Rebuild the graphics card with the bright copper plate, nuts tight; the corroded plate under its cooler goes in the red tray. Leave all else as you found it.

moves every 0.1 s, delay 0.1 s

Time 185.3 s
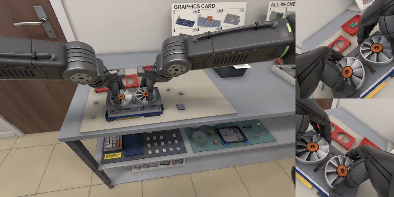C545 R497582333481597484472510595079t512491604i518586605m503581605r490580602l476588586e585522298 L475582329522597491501490400079t513507604i517412605m503418605r489419603l476420590e401518273

R499501498r500498500 L500501498
hold
R501500497 L501500498i500506502r500502500l501502501
R502500498 L502500498
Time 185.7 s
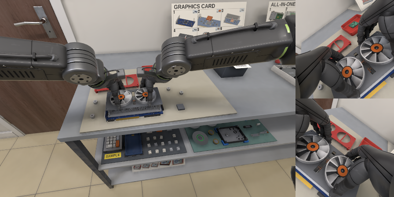C545 R497582332481597484472510595079t512491604i517586605m503581605r489580602l476588586e585522298 L475582329522597491501490400079t513507604i517412605m503418605r489419603l476420590e401518273

R502500499 L502500499
R501500500 L502501500
R500500500 L500501500
R498500500 L499501500
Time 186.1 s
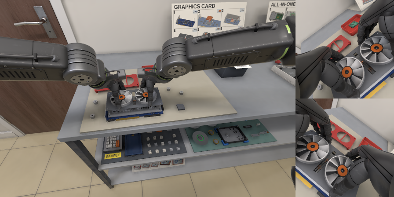C545 R498583333481597484472510595079t513491604i517586605m503581605r489580602l476588586e585522298 L475582329522597491501490400079t513507604i517412605m503418605r489419602l477420590e402518273

R498500499 L499500499
R499500498t500516503r501496500 L499500498
R500500497 L500500497
R501500497 L502500498
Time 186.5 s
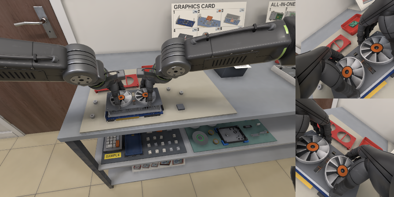C545 R497583333481597484472510595080t512491604i517586605m503581605r489580602l476588586e584522299 L475583329523597491501490400079t513507604i517412605m503418605r489419602l477420590e401519273

R501500498
R501500499 L502500499
R501501499 L501501500
R500501499
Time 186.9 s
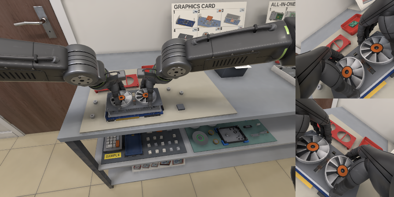C545 R497583332481597484472510595080t512491604i517586605m503581605r489580602l476588586e585522298 L475583329522597491501490400079t513507604i517412605m503418605r489418602l477420590e401519273

L500501499
Lt502481502r501503500l499501501
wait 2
R500504499 L500503499
R500507499 L501507499
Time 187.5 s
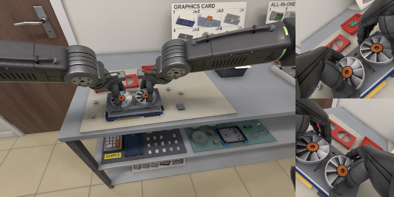C545 R497584333481597484472510595080t512491604i517586605m503581605r489580602l476588586e585522299 L475583329522597491501490400079t513507604i517412605m503418605r490419602l476421590e401519273

R500510499 L501510499
R500511498t500511503i501493502m500496501r500497501 L501511499t501485502i500504501m500506500r500503500
Rt500504501i500498501m500499500r500499500 L500508499500500500500t500495501i500501500m500502500r500501500l499500500
Rt500499500i500501500m500501500r500501500l500501500 Lt500501500i500499500m500499500r500499500l500499500
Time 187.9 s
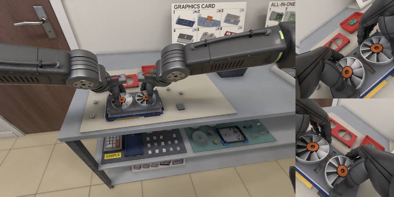C545 R497586333481597484472510595080t512491604i517586605m503581605r489580602l476588586e585524300 L475586329522597491501490400079t513507604i517412605m503418605r490419602l476421590e401520274

R500501499m500501500r500501500l500502499 Lt500501500i500499500m500499500r500498500
Rt500499500i500501500m500502500r500502500l500503498 Lt500501500i500497499m500498500r500497500l500498499
Rt500498500i500502500m500502500r500502500 Lt500501500i500497499m500498500r500497500l500497499
Rt500496498i500505498m500507500r500507500l500505496 Lt500505499i500494497m500493500r500493500l500494497
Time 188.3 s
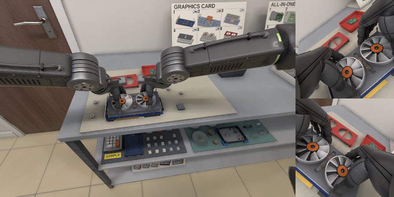C545 R497588333481597484472510595080t512489603i517588605m503583605r489582602l476589585e584524300 L475587329523597491501490400081t513510603i517411604m503416605r490417602l476420590e401521275

Rt500489494i500511494m500513496r500515496l500509492 Lt500510495i500490494m501487496r500487496l500487492
Rt500489493i500508495m500512495r500514495 Lt500510495i500491494r500488495
R500499499t500495497l499506495 Lt500505497i500494496r500492496
Rt500501500i500501499l499502498 Lt500500499i500498498m500497498l500496497
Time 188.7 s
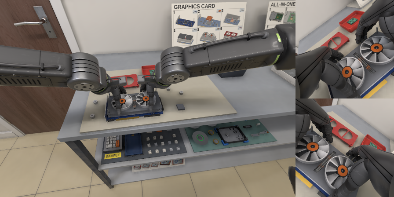C545 R497588333481597484472510595080t512480599i517596600m503594603r489595599l477595580e584524300 L475587329522597491501490401081t513519599i517404601m503405602r489405599l476408583e401521275

Rt501503502l499500500
Rl500499501 Lt500499500l500499499
Rt500501500 Li501498498
Li501497498
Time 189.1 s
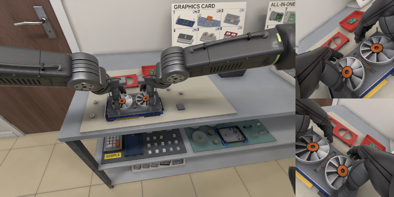C545 R497588333481597484472510595080t513481599i517598599m503597601r489598597l476595580e584524300 L475587329522597491501490401081t513518599i517405602m504402601r489402598l476405580e401521275

Li501497498
R499499498
hold
hold
R500500499 Li500497497
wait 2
R500491499 L500488499e501493496
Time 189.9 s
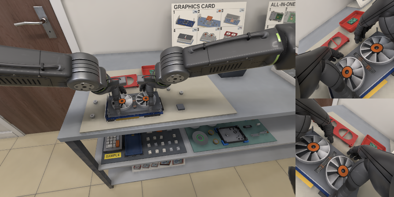C545 R497588332481597484472510595080t513482599i517598599m503597601r489598597l476596580e584524300 L475587329522597491501490401081t513519599i518406602m504402601r489402598l476405580e401521275

R500483499e499491495 L499476500500501500500e501489492
R500475499 L498470504501505500500
R501473499 L496472510502512501500
R502474499 L494480520504523502500
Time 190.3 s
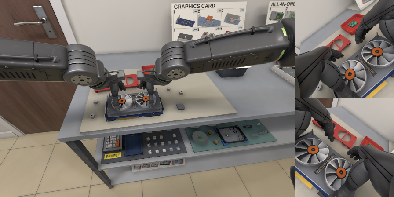C545 R497583332481597484472510595080t513482599i517598599m503597601r489598597l476596580e584522299 L475582330522597490500490400081t513519599i518406602m504402601r489402598l476405580e401518273

R505478499 L491489530506533503500
R509482499501498498500 L489495538507541503500
R514487499503496497500 L487498542508546504500
R519491499504494496500 L486499545509549504500
